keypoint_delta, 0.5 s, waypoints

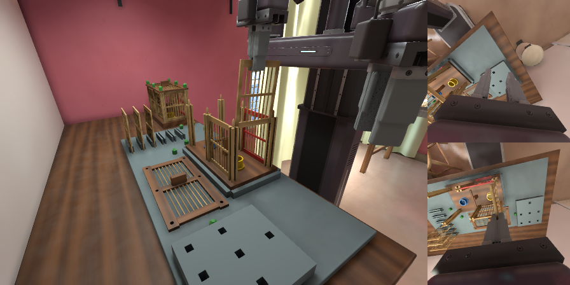R 92 31 454, -3 100 -1, 50 0 -86, 3. L 198 92 224, 0 100 0, -25 0 -97, 34. Base. Camera 1137, -1 43 90, 100 3 0

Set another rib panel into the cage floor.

R486571492515501503510501511 L500500500 B500500500
